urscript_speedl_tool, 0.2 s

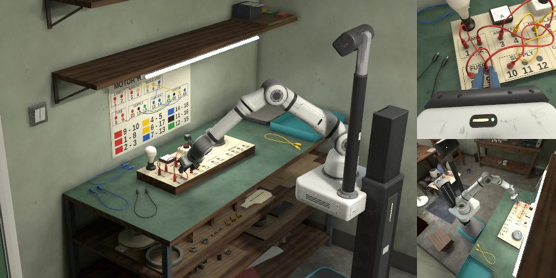R -107 1246 2496, -41 76 50, 77 0 64, 12. Base. Camera 1337, 0 40 92, 100 -1 0

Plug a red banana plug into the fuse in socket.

speedl(in_tool([-0.005, -0.004, 0.011, 0.00, 0.00, 0.00]), a=5)
rq_move(255)
set_base([0.000, 0.000, 0.00])
